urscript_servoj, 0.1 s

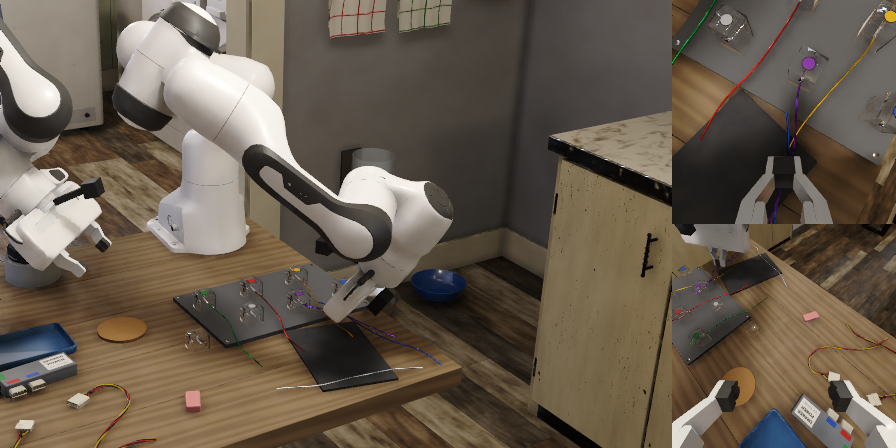R joints -16 -30 76 156 164 15 50, 345 -66 1072, 61 47 -64, 62 -79 1, 80. L joints 63 64 -67 117 63 91 -19, 507 323 928, -51 -23 -83, -39 92 -1, 0. Camera 1770 -832 1823, -68 61 -40, 65 76 4
servoj([-0.2781, -0.5190, 1.3306, 2.7303, 2.8594, 0.2668, 0.8703]) # right
rq_move(0) # right
servoj([1.0919, 1.1132, -1.1710, 2.0502, 1.0916, 1.5949, -0.3381]) # left
rq_move(255) # left

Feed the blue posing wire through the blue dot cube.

servoj([1.0800, 1.1390, -1.1831, 2.0746, 1.0328, 1.5274, -0.5067]) # left
rq_move(249) # left
